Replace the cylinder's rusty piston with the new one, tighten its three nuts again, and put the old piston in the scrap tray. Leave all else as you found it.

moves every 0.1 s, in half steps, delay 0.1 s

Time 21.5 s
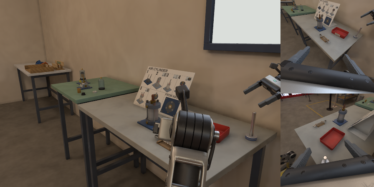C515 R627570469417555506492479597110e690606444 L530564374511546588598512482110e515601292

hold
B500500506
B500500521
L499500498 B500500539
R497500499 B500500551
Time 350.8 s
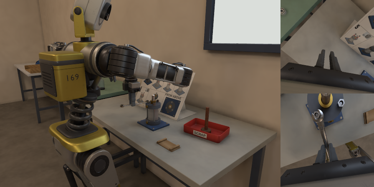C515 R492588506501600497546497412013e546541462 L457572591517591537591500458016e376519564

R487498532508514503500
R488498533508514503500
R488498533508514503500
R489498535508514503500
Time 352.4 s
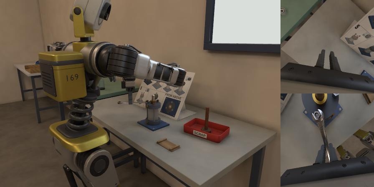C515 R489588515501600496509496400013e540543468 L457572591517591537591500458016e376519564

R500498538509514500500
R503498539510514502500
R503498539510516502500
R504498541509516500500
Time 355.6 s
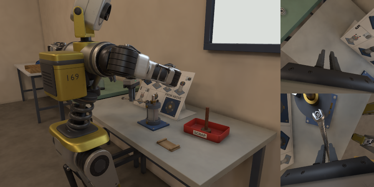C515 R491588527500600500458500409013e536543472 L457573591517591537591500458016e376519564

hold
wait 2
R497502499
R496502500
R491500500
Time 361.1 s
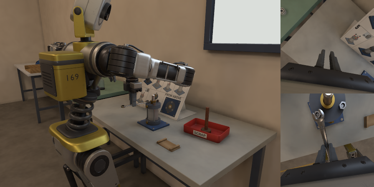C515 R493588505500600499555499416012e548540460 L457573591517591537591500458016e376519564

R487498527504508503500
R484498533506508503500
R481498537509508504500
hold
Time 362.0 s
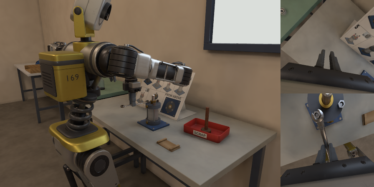C515 R492588506502600495549494413013e545540463 L457572590517591537591501458016e376519564

R483498536
R483496536512504505500
R483496536512504505500
hold
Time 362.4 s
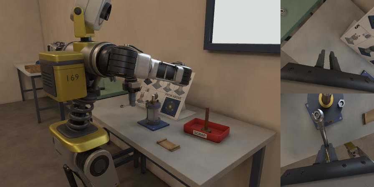C515 R492589506503600495548494412013e545541464 L457572590517591537591501458016e376519564

hold
R490496523512498505500
R495496512510492506500
R501496502510488506500
R505496493506486503500
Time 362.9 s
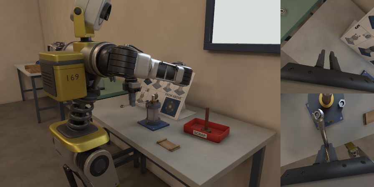C515 R492588506501600497549496413013e546541462 L457572591517591537591500458016e376519564

R505498493
hold
R501500497 L502500499
hold
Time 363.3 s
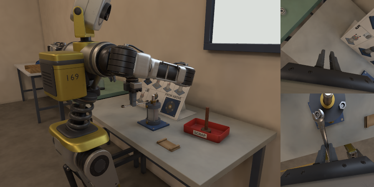C515 R493588505500600499554499416012e548541460 L457573591517591537591500458016e376519564

R498500501 L500500500
R498500501500500500500
hold
hold
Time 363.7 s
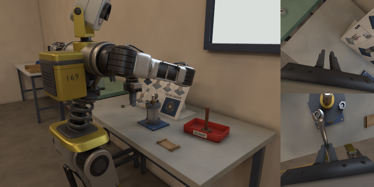C515 R493588505500600499555499416012e548541460 L457573591517591537591500458016e376519564

R497500499
R495500496
R492500493
R492500493
R492500493
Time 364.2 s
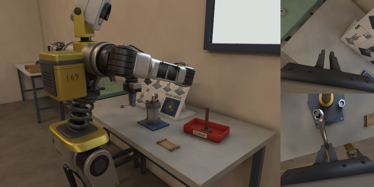C515 R492588504500600500554500416012e548541460 L457573591517591537591500458016e376519564

R491500491
hold
R496500497
hold
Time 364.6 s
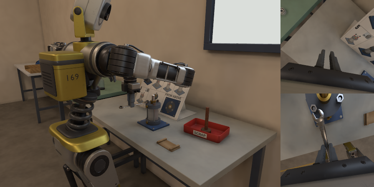C515 R490588502500600500555500416012e548541460 L457573591517591537591500458016e376519564

hold
hold
R498498496502502499500
R496498493
R495498491
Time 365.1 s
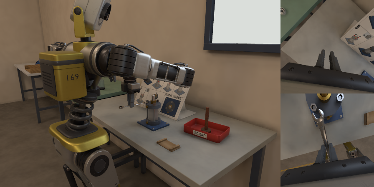C515 R490588502500600500555500416012e548541460 L457573591517591537591500458016e376519564

R495498494
R496494497
R500488496501502502500
R506478486501512502500e511480492
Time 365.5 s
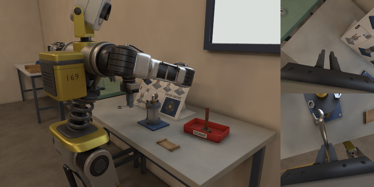C515 R489588501500600500554500416012e548541460 L457573591517591537591500458016e376519564

R510474472500526500500e519470485
R521478455498542501500e526474468
R534488439498552501500e536492443
R551504435498558501500
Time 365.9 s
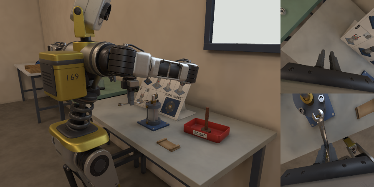C515 R491583495500600501537501407012e552537456 L457573591517591537591500458016e376519564

R565520434498558501500
R574534439498556501500
R581540444497552499500
R582542446496548500500
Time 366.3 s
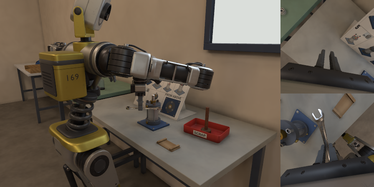C515 R505586481499600500495500400012e560539434 L457573591517591537591500458016e376519564

R580542446497548499500
R573544450499550498500
R564546455497550499500
R547550460498548501500
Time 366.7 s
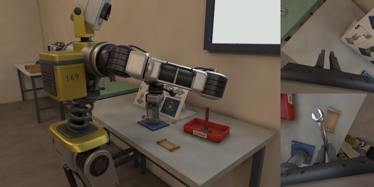C515 R522596469498600499459498409012e561540409 L457573591517591537591500458016e376519564

R531552464498548501500
R518548470499544498500
R508542477499536498500
R503532485497526499500
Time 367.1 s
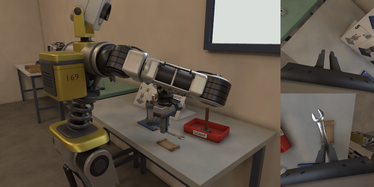C515 R529607461498600498429497429012e557541396 L457573591517591537591500458016e376519564

R502520490498516501500
R503508496500508500500
hold
hold
